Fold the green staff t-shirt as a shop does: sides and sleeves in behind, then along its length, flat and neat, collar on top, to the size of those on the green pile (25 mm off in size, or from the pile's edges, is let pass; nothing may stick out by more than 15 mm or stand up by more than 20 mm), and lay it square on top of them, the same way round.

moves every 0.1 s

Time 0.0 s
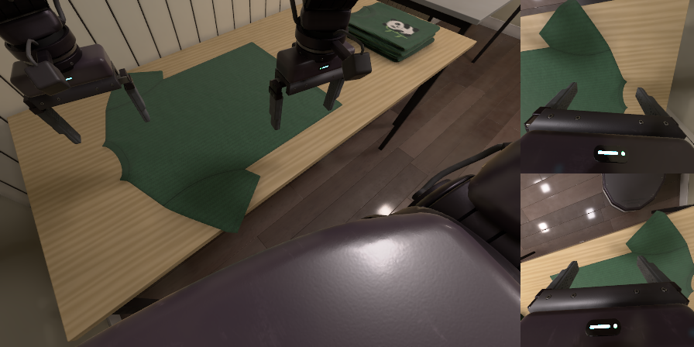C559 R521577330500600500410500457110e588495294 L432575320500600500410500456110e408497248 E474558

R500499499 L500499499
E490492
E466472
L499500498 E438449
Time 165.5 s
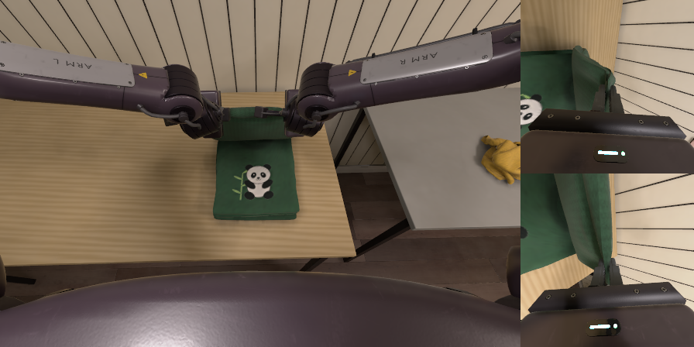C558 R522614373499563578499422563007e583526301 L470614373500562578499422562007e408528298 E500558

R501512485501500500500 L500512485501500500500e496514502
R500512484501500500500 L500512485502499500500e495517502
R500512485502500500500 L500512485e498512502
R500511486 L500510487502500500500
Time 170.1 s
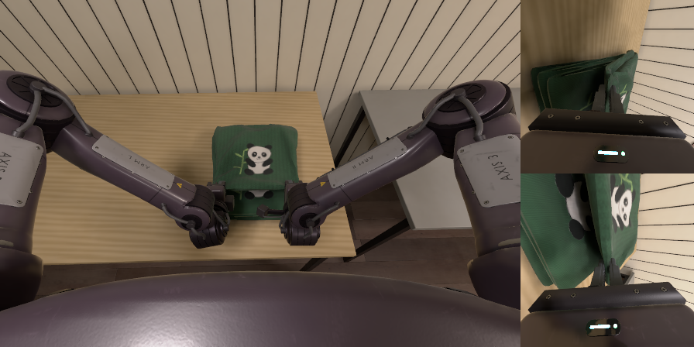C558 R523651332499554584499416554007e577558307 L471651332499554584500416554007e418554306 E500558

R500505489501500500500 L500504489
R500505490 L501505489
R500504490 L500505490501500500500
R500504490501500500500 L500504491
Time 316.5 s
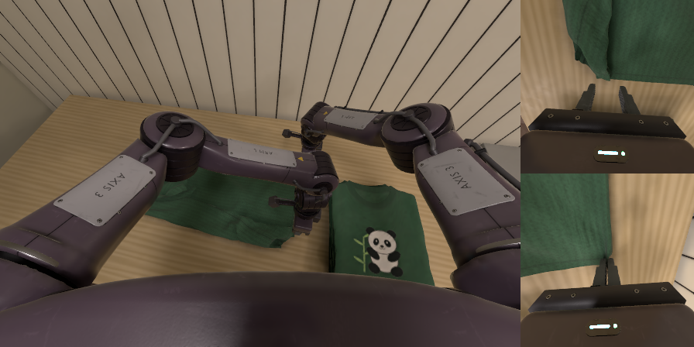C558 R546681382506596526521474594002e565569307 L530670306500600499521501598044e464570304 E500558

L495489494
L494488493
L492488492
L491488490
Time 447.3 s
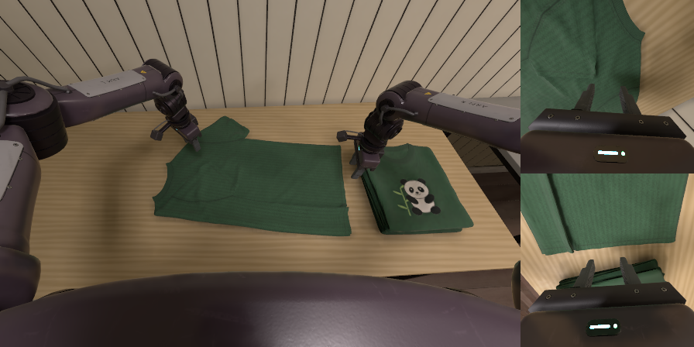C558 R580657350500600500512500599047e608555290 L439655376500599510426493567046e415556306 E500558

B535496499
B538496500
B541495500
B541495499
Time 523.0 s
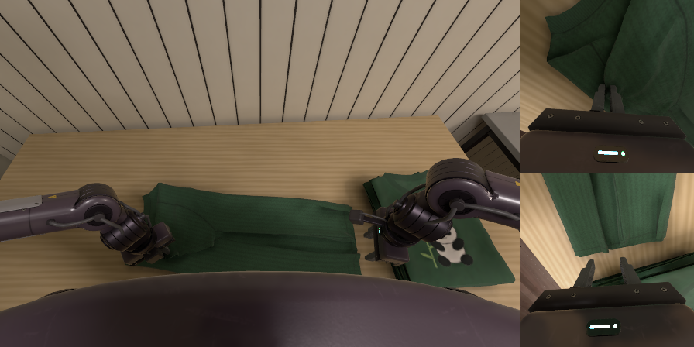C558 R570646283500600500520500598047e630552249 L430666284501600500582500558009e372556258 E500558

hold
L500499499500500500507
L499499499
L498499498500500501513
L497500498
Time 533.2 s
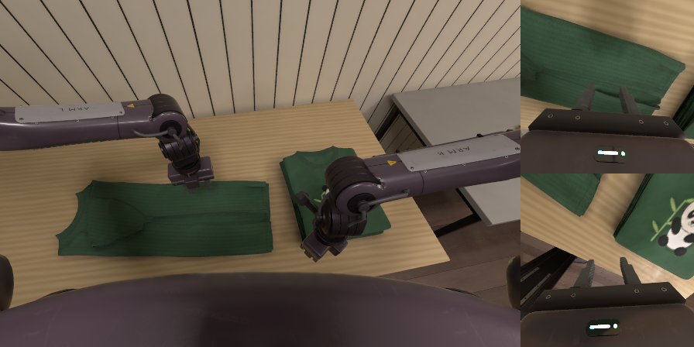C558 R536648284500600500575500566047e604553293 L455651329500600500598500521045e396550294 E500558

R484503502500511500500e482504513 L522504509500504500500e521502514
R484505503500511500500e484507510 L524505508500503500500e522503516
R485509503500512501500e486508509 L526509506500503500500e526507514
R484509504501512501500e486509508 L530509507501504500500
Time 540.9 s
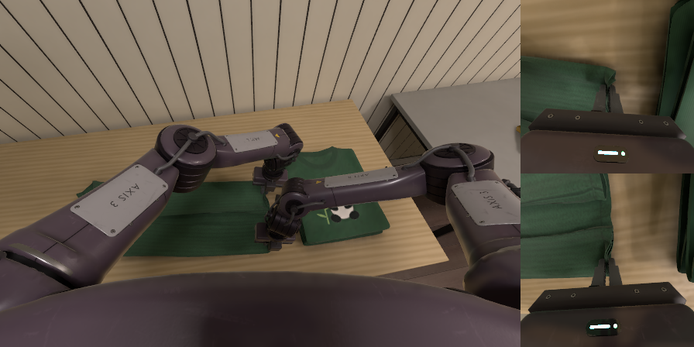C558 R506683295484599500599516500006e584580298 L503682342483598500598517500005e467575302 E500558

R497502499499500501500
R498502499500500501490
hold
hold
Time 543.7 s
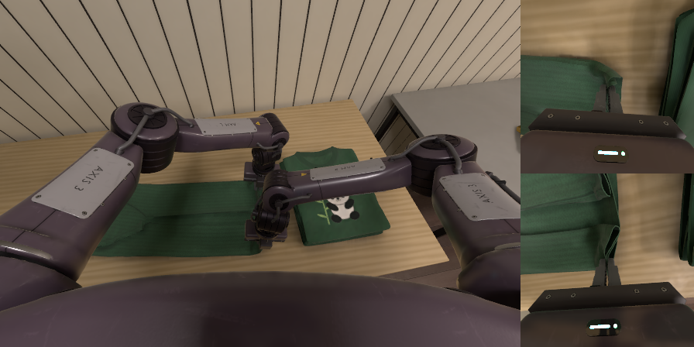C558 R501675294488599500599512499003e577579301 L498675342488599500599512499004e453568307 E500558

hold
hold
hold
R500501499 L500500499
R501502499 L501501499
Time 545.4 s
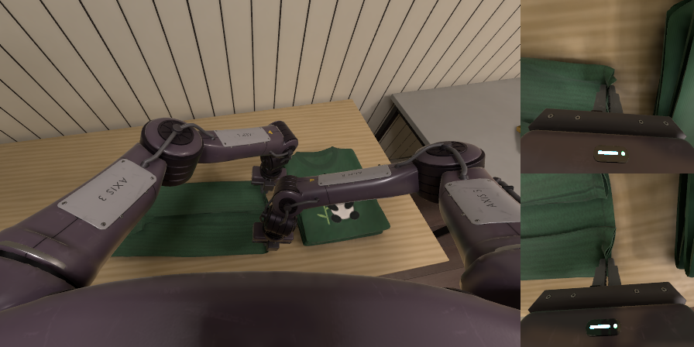C558 R506682295488599500599512499003e581581299 L504681342487599500599513499004e462573304 E500558

hold
hold
R500500499500500500510 L499499498500500499508
R501500499500500500516 L500499498500500499515
R502499499500500499500 L502499499
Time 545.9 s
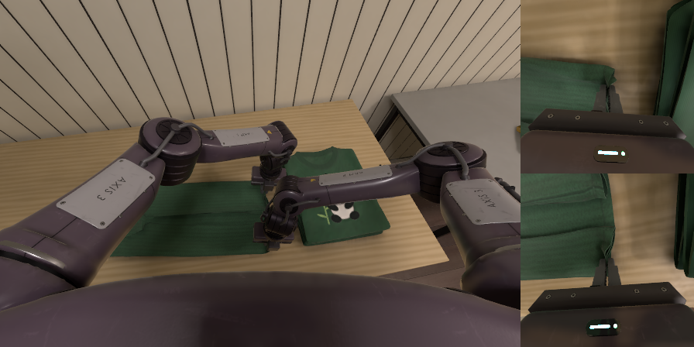C558 R506682295488599500599512499005e582580298 L504681342488599500599512499004e462573304 E500558

R503499500500500499521 L503500499500500499522
R504499500500500499500 L503500498
R504499499500500498507 L503499498500500498513
R504499499 L504498498
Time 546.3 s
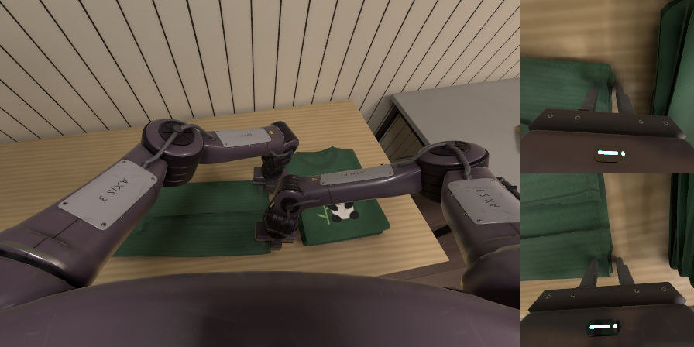C558 R508681295490599500599510499033e582580299 L506681342490599500599510499033e462573304 E500558

R503499499500500499507 L502498499500500499507
R503499499 L503499499500500499500
R503499499 L502499499
R502497498 L501497499
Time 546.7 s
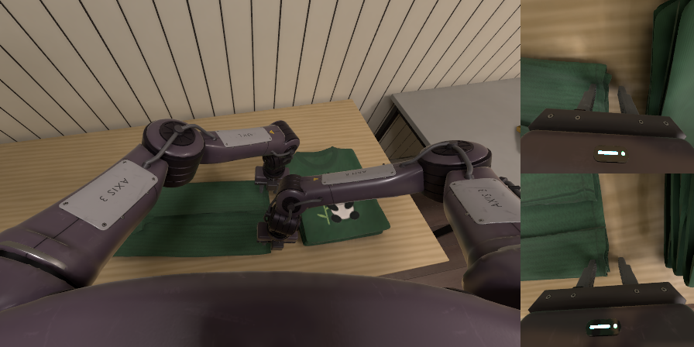C558 R509681295491600499600509499040e583580298 L507681342491600500600509499040e463573304 E500558

R501495498501500500504 L501494499500500500504
R500492498 L501492500
R500490497 L500491501
R500491497500500499500 L499491502
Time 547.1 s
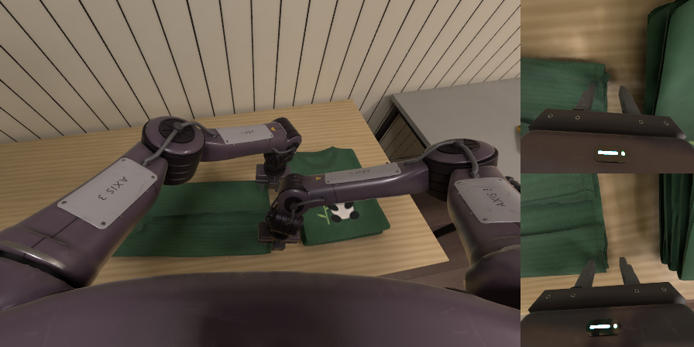C558 R510678294491600500600509499044e584578298 L508678343491600500600509499044e463572304 E500558

R500493497 L499492502
R500495497 L499494502
R500496496 L499496503500500500503
R499497495 L499497504
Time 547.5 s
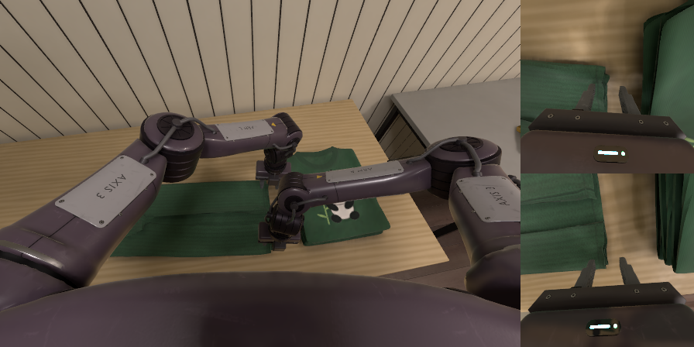C558 R510676293491600500600509499044e584578299 L508676345491600500600509499044e463570304 E500558

R499498495 L499497504
R499498495500500501500 L498497505
R499498495 L498497505500500500503
R499498495 L498498504
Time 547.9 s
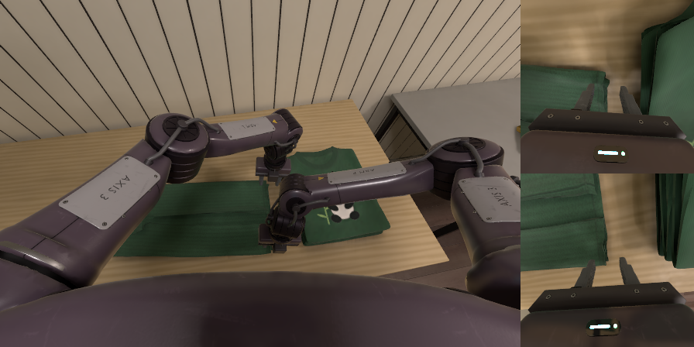C558 R510675292490600500600510499044e585578298 L508675347491600500600509499047e466570304 E500558

R499498496 L498498503
R499499497 L498498502
R499499498 L498498501
hold
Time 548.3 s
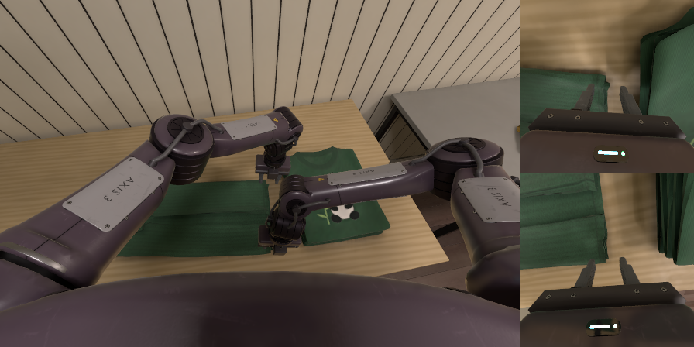C558 R510675290490600500600510499044e585578298 L508675349491600500600509499047e467570303 E500558

hold
hold
hold
hold
L498499498
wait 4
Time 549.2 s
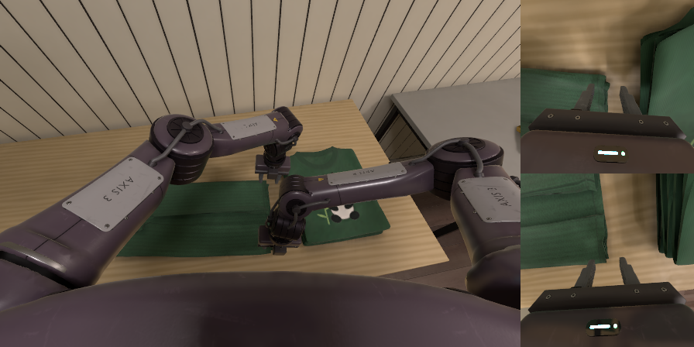C558 R510675290490600500600510499044e585578298 L508675349491600500600509499047e467570303 E500558

Le502508497
Le501513495
Le501513495
Le501512495
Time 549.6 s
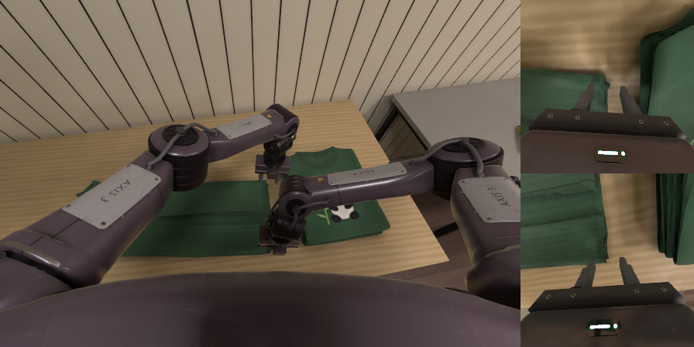C558 R510675290490600500600510499044e585578298 L508675349491600500600509499047e466574302 E500558

Le501511495
Le500510496
Le500510496
Le500510495
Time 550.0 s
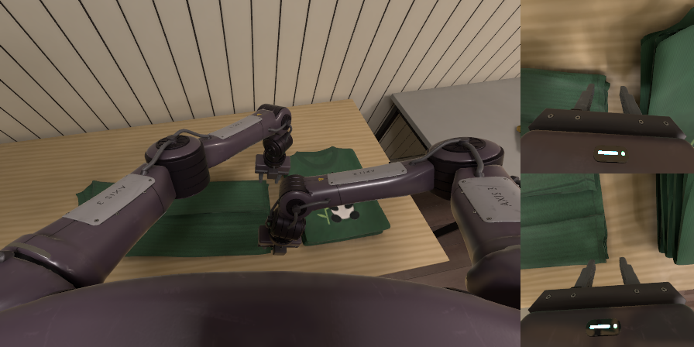C558 R510674290490600500600510499044e585578298 L508674349491600500600509499047e465579301 E500558

Le500509495
Le499509496
Le498510495
Le498511494
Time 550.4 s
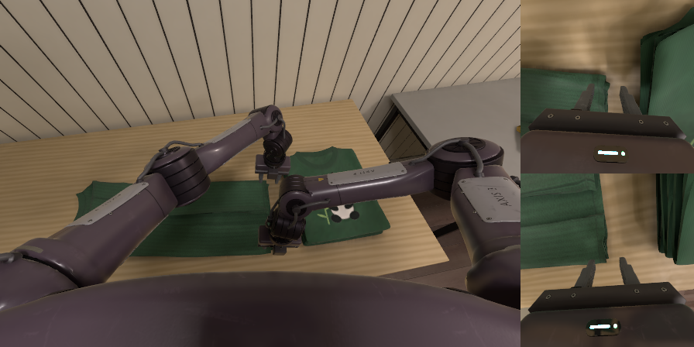C558 R510675291490600500600510499044e585578298 L508675349491600500600509499047e463584299 E500558

Le498511494
Le498512494
Le498512493
Le499513491
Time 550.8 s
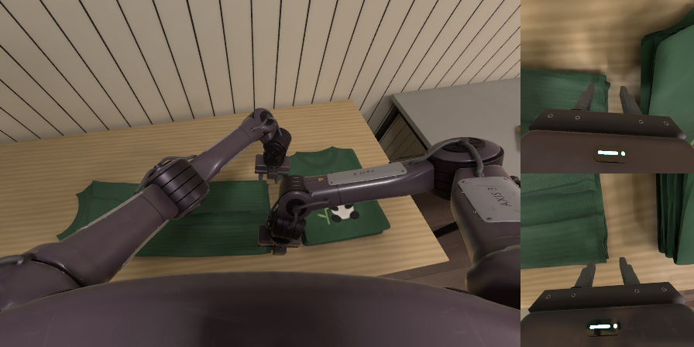C558 R510675290490600500600510499044e585578298 L507675349491600499600509499047e461590296 E500558

Le499514490
Le500512492
R499501498 L499500499
R499502499 L499502499
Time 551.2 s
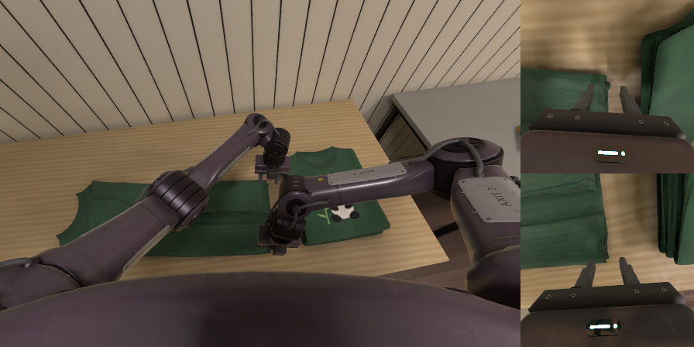C558 R510675290490600500600510499044e585578298 L507675349491600499600509499047e461595292 E500558

R499504499 L499503500501500501500
R499506499 L498505500
R499507498 L499506500
R499507498 L498506500
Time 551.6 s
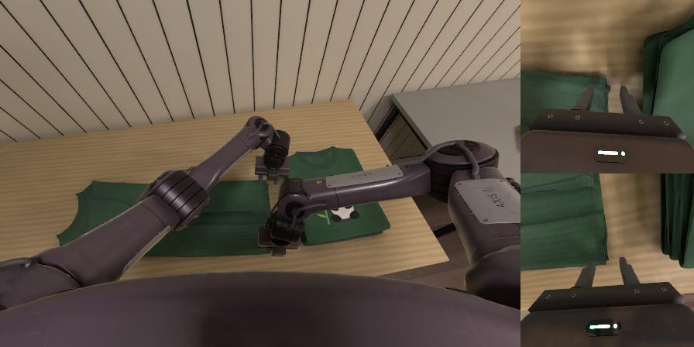C558 R510678290490600500600510499044e585579298 L507678350490599500599510499047e461595292 E500558

R499507499 L499506500
R499507499500500501500 L499506500
R499507498e499500500 L499506499
R499506498 L499505499
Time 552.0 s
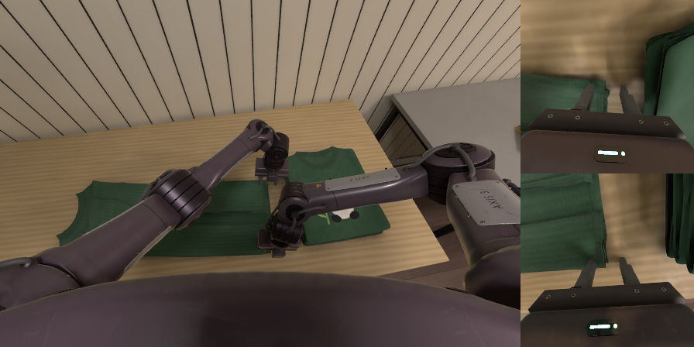C558 R510681290490599500599510499044e584580297 L507681350490599500599510499047e462594292 E500558

R499503499 L498503499500500501500
R499502499 L498501499
hold
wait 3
R499500499 L499500498
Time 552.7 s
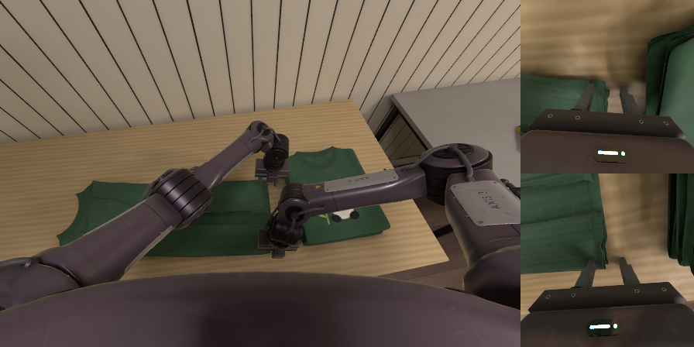C558 R510682290489599500599511499044e584581297 L507682350489599500599511499047e463594293 E500558

R499502499 L499501498
R499502499
R499502499 L499500499
hold
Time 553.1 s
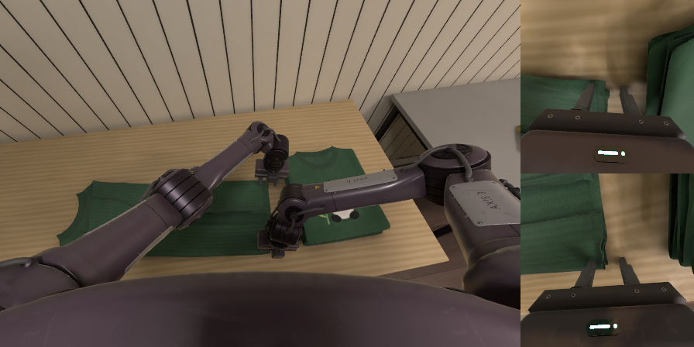C558 R509683290490599500599510499044e583581298 L507682350489599500599511499047e463594293 E500558

L499501499
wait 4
R499501499
hold
L499500499
R499501499500500501497 L499500499501499500495
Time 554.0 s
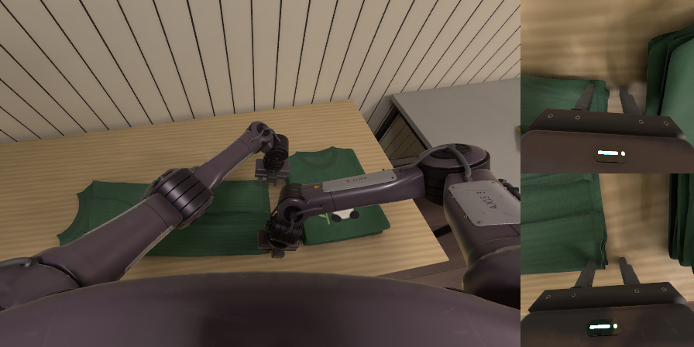C558 R509683290490600500600510499044e583581298 L507682351489599500599511499047e463593293 E500558

hold
R499502499 L499500499500500500500
hold
R498501499500500500496 L498501498500500500496
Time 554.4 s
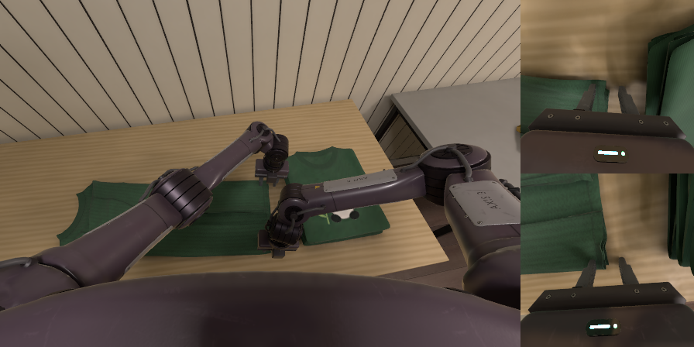C558 R510683290490599500599510500042e583581298 L507682351489599500599511499041e463593293 E500558

R497501499500500501500 L497501498
R496501499500500502496 L496500498500500501496
R496501499 L495501498500500502500
R496502499500500502496 L496501499500500502496
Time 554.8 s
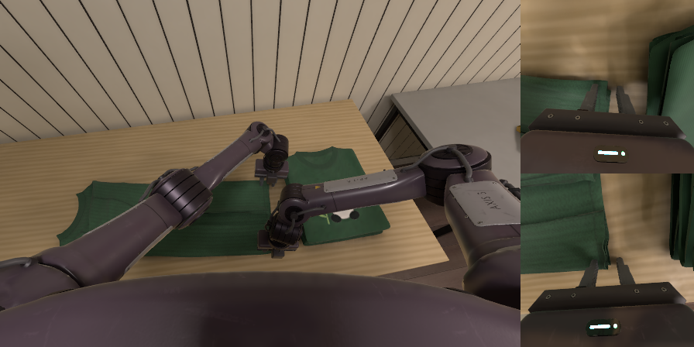C558 R509683290489599500599511500034e583581298 L506683351488599500599512499034e463594293 E500558

R495501499 L495501499
R496501499500500502495 L494501499500500502496
R495501499 L493501499
R496501499500501502495 L494501498500499502495
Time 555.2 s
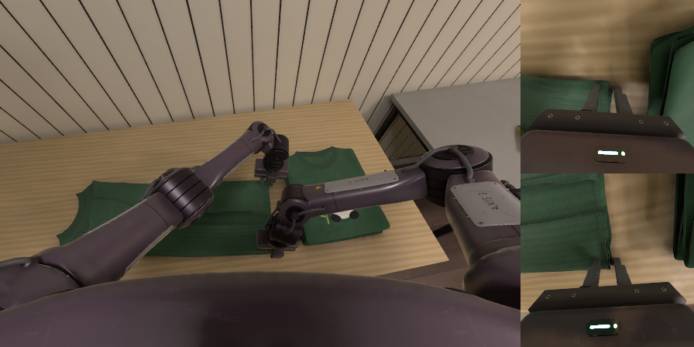C558 R508683290487599500599513500026e584581297 L506683351487599500599513499027e463593293 E500558

R495502499500501503500 L493501498500499503500
R497501500500500503496 L494500498500500503494
R496501500500500503500 L494500498500500504500
R496501499500500503496 L495500499500500503497
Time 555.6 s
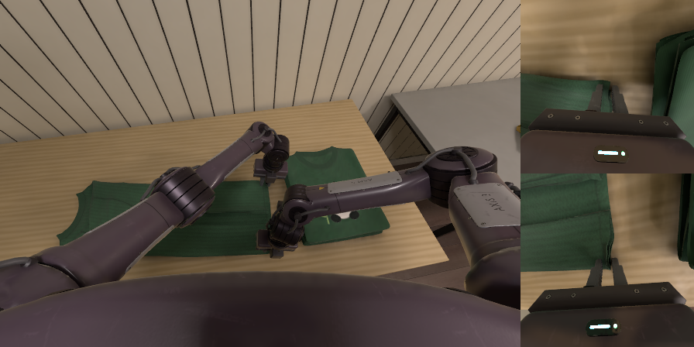C558 R507683290483599500599517499018e586581297 L504682351483599500599517500017e464592293 E500558

R495501499500500503500 L495500499500500503500
R497501499500500503493 L495500499501500504493
R496501499500500503493 L495500498501500504493
R497501499500500502500 L496501497500500502500
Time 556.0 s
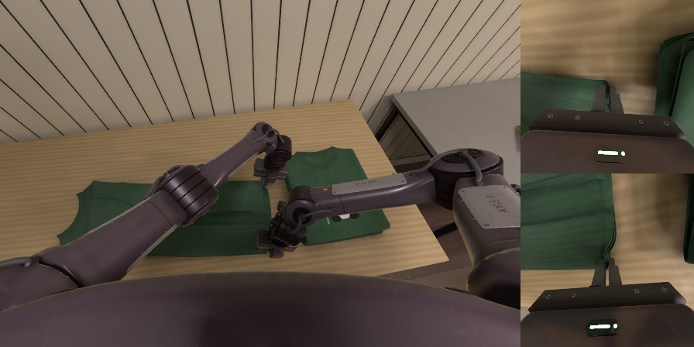C558 R506683290479598500598521499005e588581296 L503682351478597501597522500006e466591294 E500558

R497501499 L496501498
R498501499 L496500498
R498502499500500500500
hold
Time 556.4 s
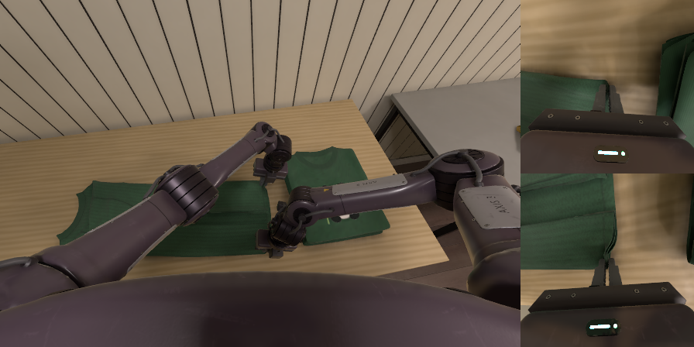C558 R505683290477597500597523499005e588582295 L502682351477597501597523499006e466591294 E500558

hold
hold
hold
R499503499
hold
R499502499
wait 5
R499502499500500500497 L498501498500500500497
hold
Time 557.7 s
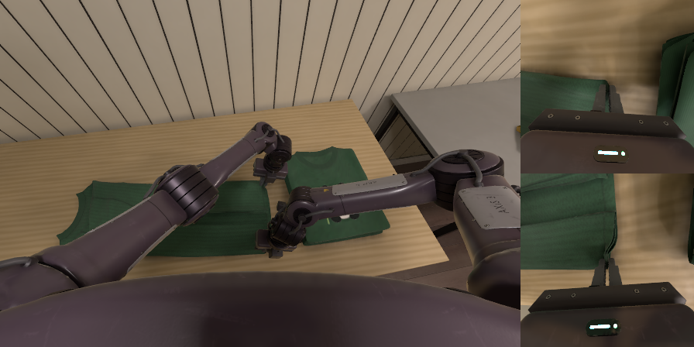C558 R504683290477597500597523499005e588582295 L502682351477597501597523500006e466591294 E500558

hold
hold
hold
L499501498500500499497
hold
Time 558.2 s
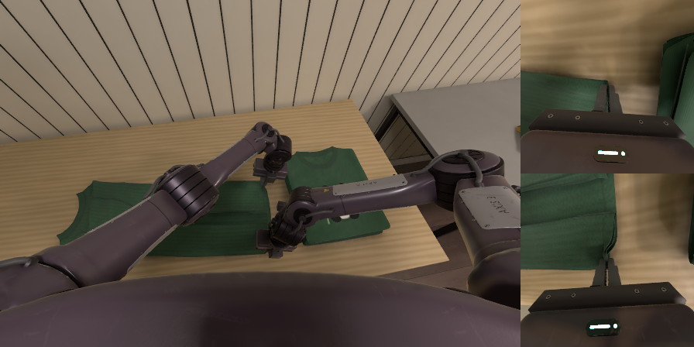C558 R504683290477597500597523499003e588582295 L502682351477597501597523499003e466591294 E500558

hold
hold
L498500498
R499500498500500499500 L497499498
R497497498500500498500 L496497498500500498500
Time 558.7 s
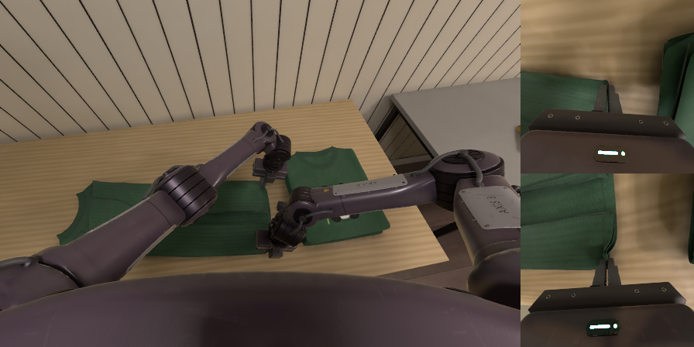C558 R504683290477597501597523499003e588582295 L502682351477597501597523499003e465592294 E500558

R495495499500500497500 L495494498
R494493499500500497500 L494492499500500497500
R494491499500500497500 L494491499500500497500
R494490499500500496500 L493491498500500497500
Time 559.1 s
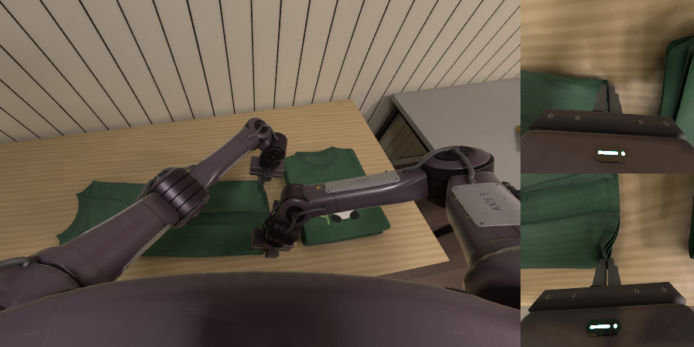C558 R502680290481598500598519499003e584581297 L500679350481598501598519499003e461594293 E500558

R494490499500500496500 L493490498499500497500
R494491499500500497500 L493490498499500497500
R494491499500500497500 L494491499500500497500
R495492499500500497500 L494492498500500497500
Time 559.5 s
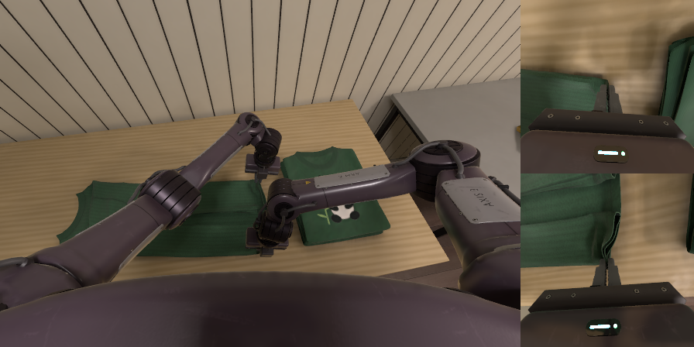C558 R500676290486599500599514499003e579580300 L497675350485599500599515499003e456596293 E500558

R495493498499500498500 L495493499
R497495498499500498500 L496495499500500499500
R498497499 L498496498500500499500
L499498498
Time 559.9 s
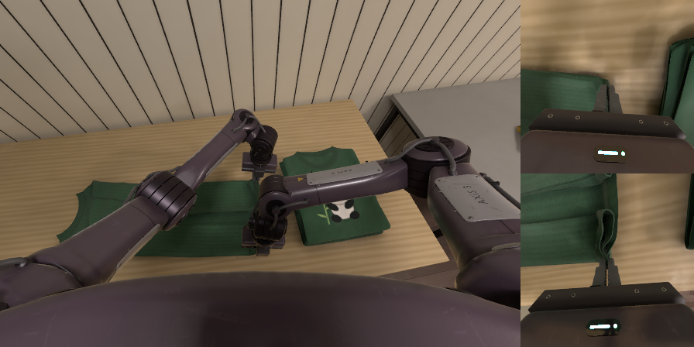C558 R499674290488599499599512499003e576580301 L496673350488599500599512499003e454596293 E500558

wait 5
L500499499
hold
hold
L500499498
hold
hold
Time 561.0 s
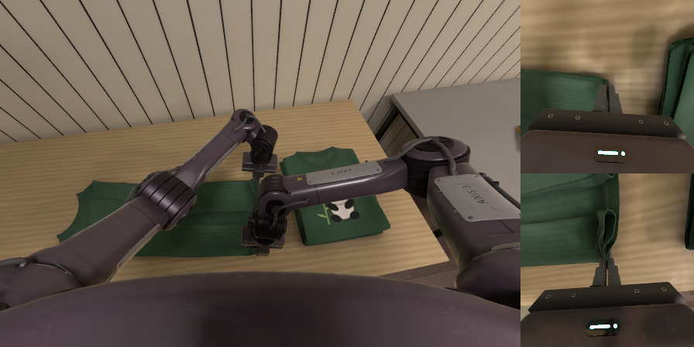C558 R499674290488599499599512499003e576580301 L496673350488599500599512499003e454596293 E500558

hold
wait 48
Le500489508
Le499483513
Le500482513
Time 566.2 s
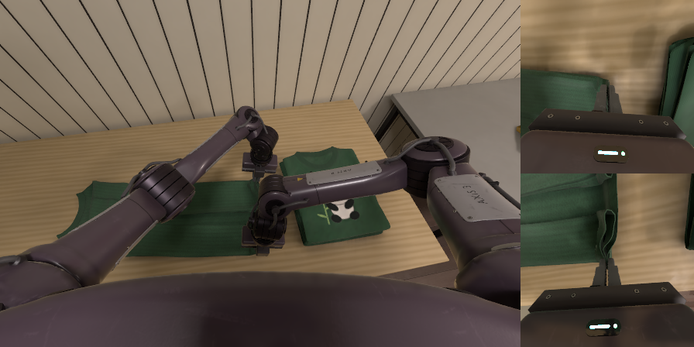C558 R499674290488599499599512499003e576580301 L496674350488599500599512499003e454593295 E500558

Le501484511
Le502484510
Le503484509
Le503484509
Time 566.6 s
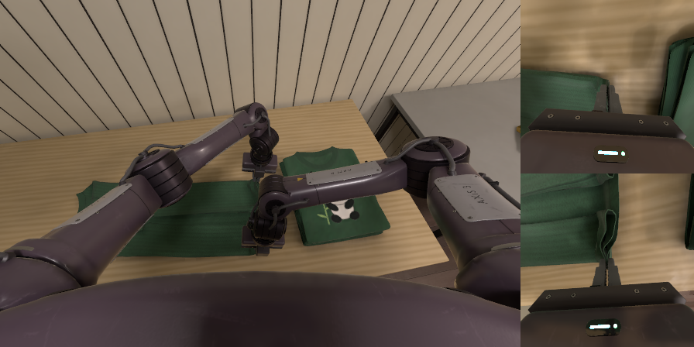C558 R499674290488599499599512499003e576580301 L496674350488599500599512499003e454587299 E500558

Le504485508
Le504486507
L500498499e505486506
Le505487505
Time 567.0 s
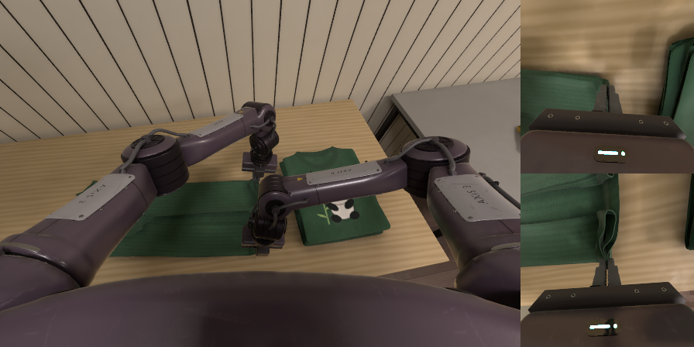C558 R499674290488599499599512499003e576580301 L496673350488599500599512499003e454581303 E500558

Le506485505
Le506484505
Le507485505
Le507486504
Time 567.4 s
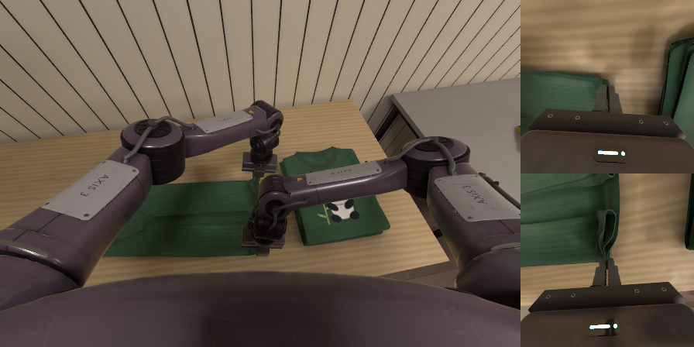C558 R499674289488599499599512499003e576580301 L496673350488599500599512499003e455574305 E500558

Le507486503
Le508485503
Le510485503
Le510486502
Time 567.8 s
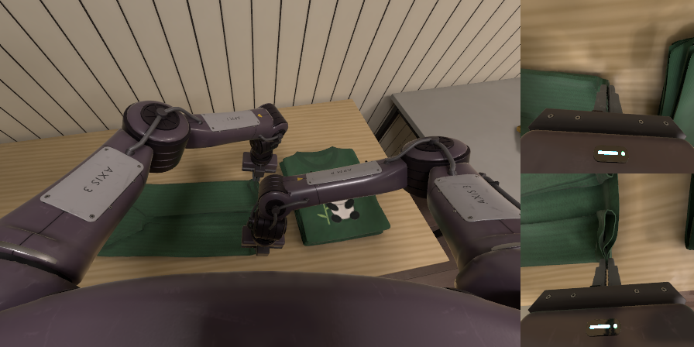C558 R499674290488599499599512499003e576580301 L496673350488599500599512499003e458567307 E500558

R499498499 L499498498
R498497499 L497496498
R495494499501500499500 L495494499500499499500
R493491499 L493491499500499498500
